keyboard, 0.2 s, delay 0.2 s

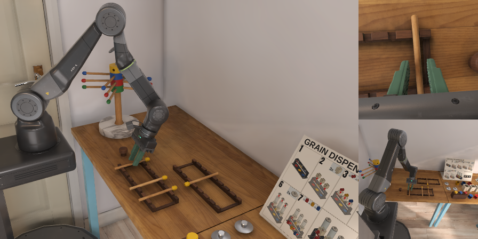R -160 765 1191, -42 90 -10, -51 -14 85, 26. Camera 800, 1 44 90, 100 -2 0

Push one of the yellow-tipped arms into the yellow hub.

> a1 f1 s1
